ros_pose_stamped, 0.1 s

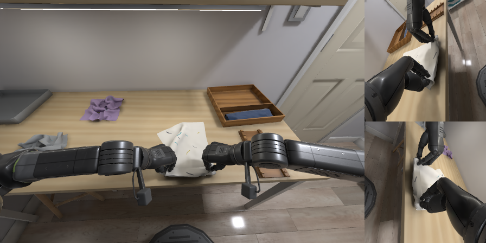R 369 -123 39, 7 0 -100, 49 87 4, 0, tips 15 36 125, 22 50 126, 3 50 127, -13 47 121, -28 49 109. L 369 36 37, 7 0 -100, -50 86 -4, 0, tips 15 -40 124, 22 -54 127, 4 -50 125, -13 -47 122, -28 -49 109. Base. Head -3 36. Camera 166 -5 498, 69 -4 -72, -5 -100 1
right_pose: {position: {x: 0.3689, y: -0.1229, z: 0.0386}, orientation: {x: 0.255, y: 0.966, z: 0.010, w: 0.033}}
right_gripper: {position: 0.0000}
right_thumb: {thumb_x: 0.0147, thumb_y: 0.0361, thumb_z: 0.1252}
right_index: {index_x: 0.0216, index_y: 0.0503, index_z: 0.1257}
right_middle: {middle_x: 0.0033, middle_y: 0.0497, middle_z: 0.1268}
right_ring: {ring_x: -0.0127, ring_y: 0.0467, ring_z: 0.1214}
right_little: {little_x: -0.0277, little_y: 0.0492, little_z: 0.1092}
left_pose: {position: {x: 0.3693, y: 0.0364, z: 0.0373}, orientation: {x: -0.261, y: 0.965, z: -0.009, w: 0.033}}
left_gripper: {position: 0.0000}
left_thumb: {thumb_x: 0.0147, thumb_y: -0.0404, thumb_z: 0.1236}
left_index: {index_x: 0.0219, index_y: -0.0543, index_z: 0.1266}
left_middle: {middle_x: 0.0040, middle_y: -0.0504, middle_z: 0.1252}
left_ring: {ring_x: -0.0128, ring_y: -0.0471, ring_z: 0.1218}
left_little: {little_x: -0.0278, little_y: -0.0486, little_z: 0.1091}
base: {forward: 0.0000, left: 0.0000, turn_left: 0.000}
head: {pan: -0.053, tilt: 0.629}

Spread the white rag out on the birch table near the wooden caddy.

right_pose: {position: {x: 0.3697, y: -0.1243, z: 0.0406}, orientation: {x: 0.256, y: 0.966, z: 0.009, w: 0.034}}
right_thumb: {thumb_x: 0.0157, thumb_y: 0.0361, thumb_z: 0.1232}
right_index: {index_x: 0.0216, index_y: 0.0563, index_z: 0.1257}
right_middle: {middle_x: 0.0033, middle_y: 0.0576, middle_z: 0.1258}
right_ring: {ring_x: -0.0127, ring_y: 0.0557, ring_z: 0.1224}
right_little: {little_x: -0.0297, little_y: 0.0582, little_z: 0.1102}
left_pose: {position: {x: 0.3693, y: 0.0371, z: 0.0393}, orientation: {x: -0.260, y: 0.965, z: -0.009, w: 0.034}}
left_thumb: {thumb_x: 0.0157, thumb_y: -0.0354, thumb_z: 0.1236}
left_index: {index_x: 0.0209, index_y: -0.0573, index_z: 0.1266}
left_middle: {middle_x: 0.0040, middle_y: -0.0604, middle_z: 0.1262}
left_ring: {ring_x: -0.0128, ring_y: -0.0551, ring_z: 0.1217}
left_little: {little_x: -0.0298, little_y: -0.0596, little_z: 0.1111}
base: {forward: 0.0001, left: 0.0000, turn_left: 0.000}
head: {pan: -0.053, tilt: 0.631}
